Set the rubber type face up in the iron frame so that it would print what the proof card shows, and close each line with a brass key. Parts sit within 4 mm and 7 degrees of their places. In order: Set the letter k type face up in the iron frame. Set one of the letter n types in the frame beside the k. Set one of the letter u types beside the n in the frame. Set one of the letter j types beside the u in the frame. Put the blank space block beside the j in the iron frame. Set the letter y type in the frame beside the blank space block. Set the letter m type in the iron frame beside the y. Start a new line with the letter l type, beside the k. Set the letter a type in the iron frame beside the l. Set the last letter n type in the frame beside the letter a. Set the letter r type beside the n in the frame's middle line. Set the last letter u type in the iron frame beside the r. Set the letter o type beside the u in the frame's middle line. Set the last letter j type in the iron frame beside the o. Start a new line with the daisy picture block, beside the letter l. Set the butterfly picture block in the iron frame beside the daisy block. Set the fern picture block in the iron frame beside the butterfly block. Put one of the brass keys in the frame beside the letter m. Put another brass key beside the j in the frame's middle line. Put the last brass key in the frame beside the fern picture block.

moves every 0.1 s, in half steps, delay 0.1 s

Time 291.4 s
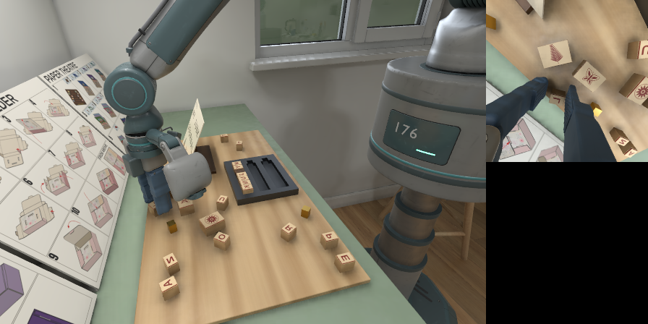C531 R449592356501600500571499430034e521467374

hold
hold
hold
R502498499
hold
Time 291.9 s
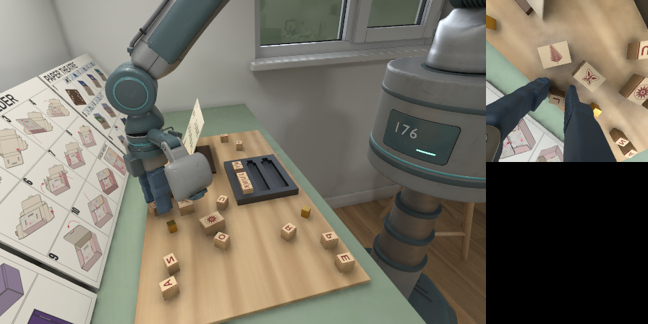C531 R449591356501600500571499430023e521467374

hold
hold
hold
R504474499
R509452501499498498500
R533442508499482498500
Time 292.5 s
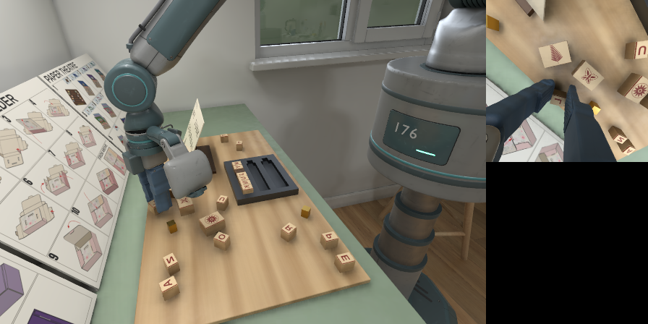C531 R449587355501600500571499430023e522463374

R566452521499464496500
R588466527496454495500
R601484533497450493500
R606494533499452492500
R606498533499452492500
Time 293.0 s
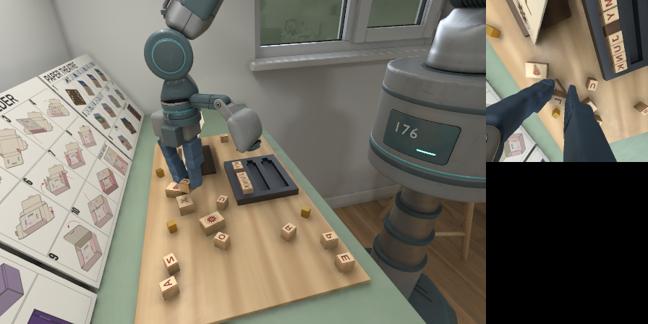C531 R472580363505600498593495464023e529442378

R607500535500452494500
R605502536500452494500
R601504533501452493500
R594506529501454493500
R576508523501462493500
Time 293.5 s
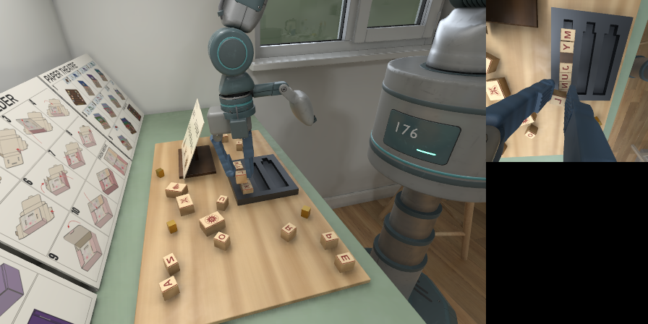C531 R499581372510599500599490509023e535431381

R554508517502470495500
R530504510501482497500
R512500502
hold
R502500499
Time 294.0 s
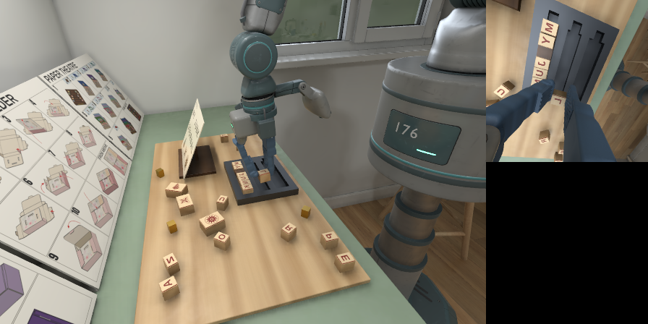C531 R506582374513599503596487523023e536430381

hold
hold
hold
R502510499
R502522499
R502522499
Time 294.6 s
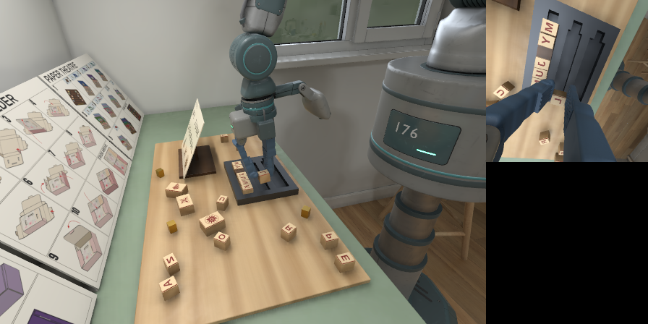C531 R506584374513599503596487523023e534433380

R502512499
R499504496500500500500
R496502495
R499504492499500507500
R503502492497500514500
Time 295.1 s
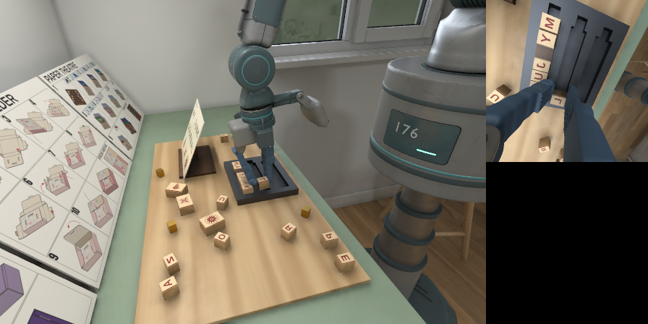C531 R505587374513599503596487523023e533434380

R504504490496500517500
R508502493497500514500
hold
R506498498499500503500
hold
